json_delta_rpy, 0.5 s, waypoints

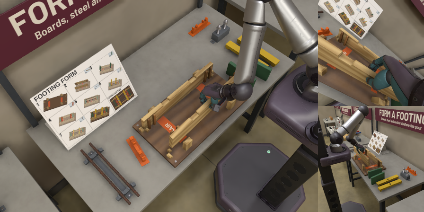R 339 227 993, 0 0 -100, 100 1 0, 13, tips 15 34 124, 25 61 125, 8 62 125, -10 43 56, -22 42 51. Base. Camera -44 867 2154, 38 -35 -85, -69 -72 -1

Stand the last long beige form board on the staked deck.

{"arm": {"position": {"x": -3.8, "y": 0.4, "z": -26.7}, "rotation": {"roll": -0.1, "pitch": 0.1, "yaw": -1.5}, "grip": 0.00, "thumb": {"thumb_x": 5.0, "thumb_y": 29.0, "thumb_z": -13.0}, "index": {"index_x": -3.2, "index_y": -15.9, "index_z": -6.0}, "middle": {"middle_x": -2.0, "middle_y": -15.0, "middle_z": -7.0}, "ring": {"ring_x": -0.1, "ring_y": 0.3, "ring_z": -0.2}, "little": {"little_x": 0.4, "little_y": 0.0, "little_z": 0.1}}, "base": {"forward": 0.1, "left": 0.1, "turn_left": 0.0}}
